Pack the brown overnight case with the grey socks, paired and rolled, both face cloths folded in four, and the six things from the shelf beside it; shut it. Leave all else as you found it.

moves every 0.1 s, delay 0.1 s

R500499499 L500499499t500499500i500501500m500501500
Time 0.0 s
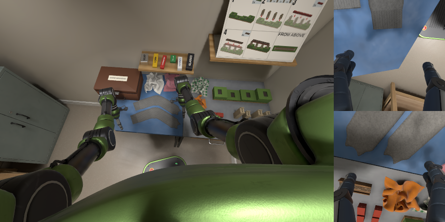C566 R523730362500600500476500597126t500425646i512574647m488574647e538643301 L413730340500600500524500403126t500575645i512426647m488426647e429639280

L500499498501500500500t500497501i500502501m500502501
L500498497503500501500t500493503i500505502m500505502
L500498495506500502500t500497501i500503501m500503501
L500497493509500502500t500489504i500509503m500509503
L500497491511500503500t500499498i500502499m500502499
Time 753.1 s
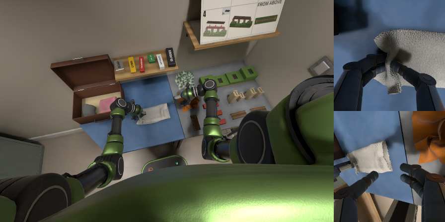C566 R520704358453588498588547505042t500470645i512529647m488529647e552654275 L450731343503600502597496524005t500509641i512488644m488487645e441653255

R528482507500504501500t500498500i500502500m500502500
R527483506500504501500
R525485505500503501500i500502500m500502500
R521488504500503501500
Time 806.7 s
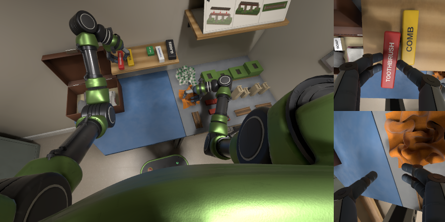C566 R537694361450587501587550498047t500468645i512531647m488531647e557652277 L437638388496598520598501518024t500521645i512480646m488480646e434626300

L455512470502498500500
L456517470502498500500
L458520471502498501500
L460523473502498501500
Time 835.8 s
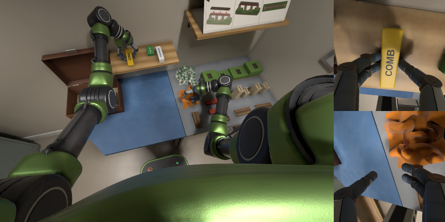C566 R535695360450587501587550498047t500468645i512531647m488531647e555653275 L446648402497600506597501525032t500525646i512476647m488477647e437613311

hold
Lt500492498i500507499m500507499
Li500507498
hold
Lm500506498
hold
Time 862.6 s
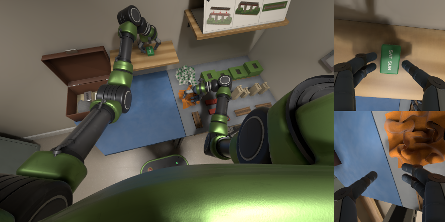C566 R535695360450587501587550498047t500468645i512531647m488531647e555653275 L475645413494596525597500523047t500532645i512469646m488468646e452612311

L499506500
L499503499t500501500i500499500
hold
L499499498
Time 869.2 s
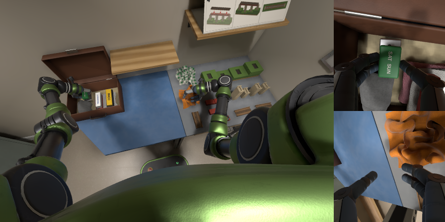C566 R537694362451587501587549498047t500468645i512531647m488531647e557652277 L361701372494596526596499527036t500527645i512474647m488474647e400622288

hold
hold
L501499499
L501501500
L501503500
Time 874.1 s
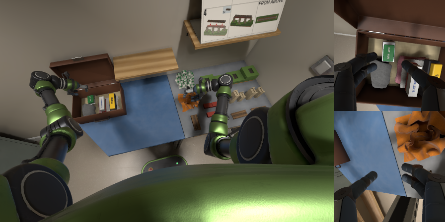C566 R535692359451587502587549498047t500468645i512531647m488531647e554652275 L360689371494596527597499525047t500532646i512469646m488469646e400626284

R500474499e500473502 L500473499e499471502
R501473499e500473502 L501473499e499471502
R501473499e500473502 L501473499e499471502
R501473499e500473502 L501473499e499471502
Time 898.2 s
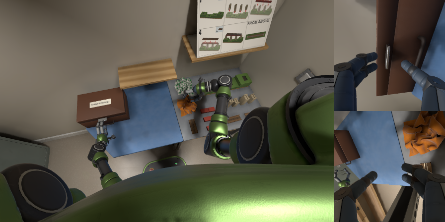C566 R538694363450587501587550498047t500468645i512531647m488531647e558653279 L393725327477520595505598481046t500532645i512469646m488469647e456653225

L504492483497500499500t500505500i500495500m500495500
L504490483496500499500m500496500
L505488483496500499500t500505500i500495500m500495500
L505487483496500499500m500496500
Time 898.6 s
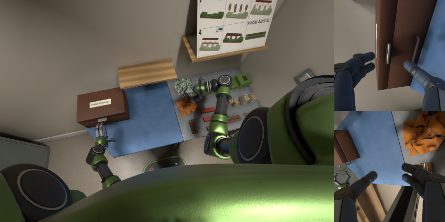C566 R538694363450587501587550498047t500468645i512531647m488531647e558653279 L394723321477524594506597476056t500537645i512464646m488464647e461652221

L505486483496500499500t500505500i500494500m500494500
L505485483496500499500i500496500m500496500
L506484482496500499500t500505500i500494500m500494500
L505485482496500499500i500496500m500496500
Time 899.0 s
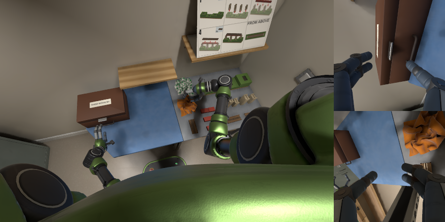C566 R538694364450587501587550498047t500468645i512531647m488531647e558653279 L396718316478529593507596471066t500542645i512459646m488459647e466650218

L504488486497500499500t500506500i500495500m500495500
L502493492t500504500i500496500m500496500
hold
hold
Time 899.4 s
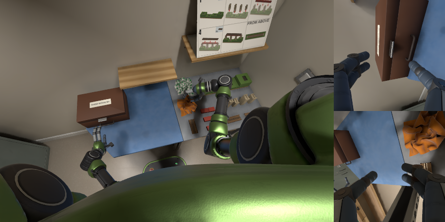C566 R535695360450587501587550498047t500468645i512531647m488531647e555653276 L395715308478533592508594468077t500547645i512454647m488454647e468649212

L500499499
hold
hold
hold
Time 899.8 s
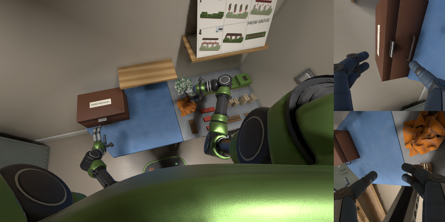C566 R538694364450587501587550498047t500468645i512531647m488531647e558653279 L398715312478533592508594468078t500548645i512453646m488453647e471648216

hold
hold
hold
hold
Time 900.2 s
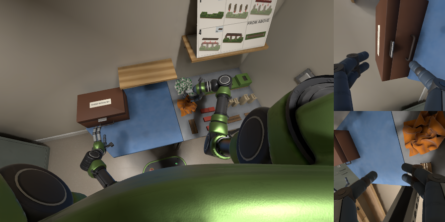C566 R538694364450587501587550498047t500468645i512531647m488531647e558653279 L398715312478533592508595468078t500548645i512453646m488453647e471648216

done
